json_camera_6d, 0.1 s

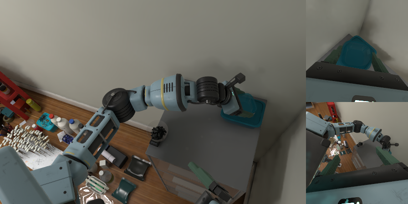R 35 160 390, -25 -21 95, 62 -79 -1, 110. L 343 7 863, 81 22 55, 12 85 -52, 84. Camera 1767, -15 -50 -85
{"right": {"position": [0.035, 0.160, 0.390], "rotation": [-0.745, -0.584, -0.322, 0.619, -0.786, -0.008], "gripper": 0.110}, "left": {"position": [0.343, 0.007, 0.863], "rotation": [0.579, -0.483, -0.656, 0.122, 0.848, -0.516], "gripper": 0.084}}

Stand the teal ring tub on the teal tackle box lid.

{"right": {"position": [0.035, 0.160, 0.390], "rotation": [-0.745, -0.584, -0.322, 0.619, -0.785, -0.008], "gripper": 0.110}, "left": {"position": [0.344, 0.009, 0.865], "rotation": [0.584, -0.485, -0.651, 0.121, 0.845, -0.521], "gripper": 0.110}}
